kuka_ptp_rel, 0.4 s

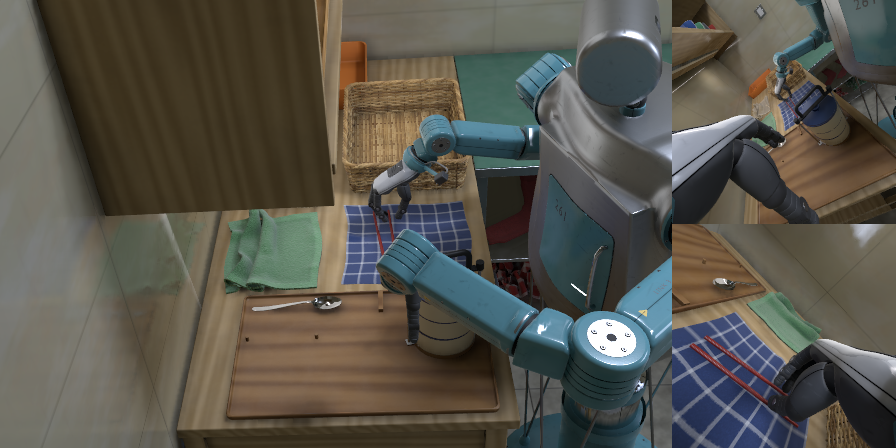R joints -28 22 35 130 31 -69 10, 294 -454 55, 0 0 -100, 95 -33 0, 15, tips 15 32 124, 21 62 126, 4 62 125. L joints 96 30 -84 91 114 -68 -42, 460 37 274, 0 0 -100, 17 98 0, 96, tips 15 12 123, 21 -104 125, 4 -106 125. Torso joints 336. Base. Camera 805 916 1221, -21 -75 -63, -94 32 -7

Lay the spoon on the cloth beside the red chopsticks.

R: PTP_REL {A1 0.50, A2 1.26, A3 -0.34, A4 -0.25, A5 1.26, A6 -0.23, A7 -0.73}
R: GRIP(14.9)
